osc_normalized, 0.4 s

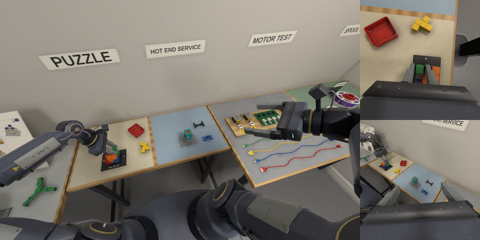R 258 -341 345, 71 47 -52, 61 -79 12, 110. L 450 217 61, 0 -39 -92, -100 0 0, 28. Base. Camera 46 -20 671, 63 -18 -76, -27 -96 0

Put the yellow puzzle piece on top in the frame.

[0.000, 0.000, 0.000, 0.000, 0.000, 0.000, -1.00, 0.004, 0.046, 0.110, 0.000, 0.000, 0.000, 0.52, 0.000, 0.000, 0.000]
